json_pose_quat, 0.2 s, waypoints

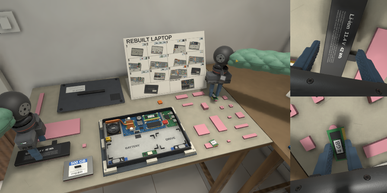R 891 -281 18, -13 2 -99, 21 98 -1, 24. L 743 520 55, 0 0 -100, 100 -1 0, 69. Camera 286 254 635, 72 -20 -66, -26 -97 1
{"right": {"position": [0.891, -0.281, 0.018], "rotation": [0.065, -0.108, -0.992, -0.004], "gripper": 0.024}, "left": {"position": [0.743, 0.520, 0.055], "rotation": [0.002, 0.711, 0.703, -0.001], "gripper": 0.069}}

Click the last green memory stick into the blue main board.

{"right": {"position": [0.891, -0.281, 0.016], "rotation": [0.064, -0.108, -0.992, -0.007], "gripper": 0.010}}
